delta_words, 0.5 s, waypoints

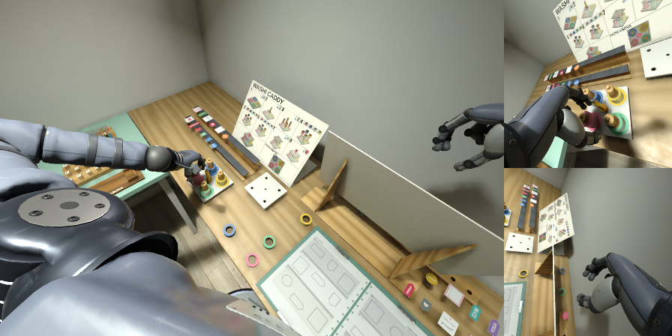R 388 284 254, 0 100 0, -8 0 100, 35, tips 15 22 124, 24 72 125, 7 71 125, -10 40 66, -22 39 60. L -209 596 439, -1 100 0, -32 0 -95, 53, tips 15 -12 124, 24 -81 125, 6 -81 125, -10 -40 66, -21 -39 60. Base. Head 30 52. Camera 726, 0 79 61, 100 0 0

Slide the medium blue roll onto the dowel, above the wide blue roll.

R near 1 close 1t500500500i500500500r500500500l500501500 L right 56 down 1 near 81 cw 42 close 1i500500500m500500500r500500500l500500500 B500500499 E499500
